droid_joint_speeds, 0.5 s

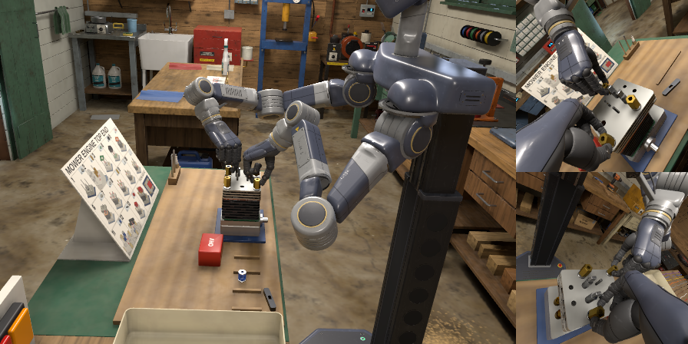R joints 14 75 -62 58 100 -107 -90, 485 -44 197, -1 0 -100, -73 68 1, 7, tips 16 31 125, 16 63 126, 6 43 74, -10 40 66, -22 39 59. L joints 31 58 -74 124 37 -98 51, 401 40 197, 0 -1 -100, -93 38 0, 4, tips 15 -33 124, 16 -61 124, 6 -43 71, -10 -40 63, -21 -40 56. Torso joints 643. Base. Camera 456 1159 722, -4 -91 -41, -100 2 6

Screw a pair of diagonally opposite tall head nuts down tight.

[0.55, -0.26, -0.05, 0.92, -0.44, 0.81, 1.72, 1.00, 0.003, 0.023, -0.008, 0.002, -0.019, -0.007, 0.000, 0.001, -0.011, 0.000, 0.001, -0.011, 0.002, 0.002, -0.009, 0.33, 0.09, 0.13, -0.42, 1.26, 0.60, -2.08, 1.00, -0.001, -0.003, -0.001, 0.000, 0.000, 0.000, 0.000, 0.000, -0.009, 0.001, -0.001, -0.008, -0.001, 0.000, -0.003, -0.003, 0.000, 0.000, 0.000]
